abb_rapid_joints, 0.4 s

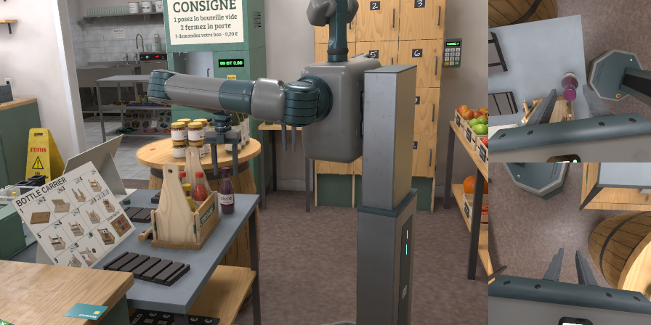R joints 106 75 -123 111 -93 72 -66, 491 -491 154, 0 0 -100, 98 20 0, 30. L joints 98 14 -110 108 -89 71 21, 516 -11 174, 0 0 -100, -95 -32 0, 66. Torso joints 746. Base. Camera -540 1442 724, 53 -80 -28, -84 -54 -5
T_ROB_R: MoveAbsJ [105.7,75.1,-122.9,111.1,-93.0,71.9,-66.0], vmax, fine, tool0;
T_ROB_R: g_MoveTo 29.9;
T_ROB_L: MoveAbsJ [97.5,13.6,-109.8,107.6,-88.6,70.6,21.4], vmax, fine, tool0;
T_ROB_L: g_MoveTo 66.0;
Set_torso [745.5];
Set_base [0.0,0.0,0.0];

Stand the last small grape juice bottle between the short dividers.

T_ROB_L: MoveAbsJ [97.4,13.6,-109.8,107.5,-88.6,70.6,21.4], vmax, fine, tool0;
T_ROB_L: g_MoveTo 32.4;
Set_base [-0.1,0.1,0.0];
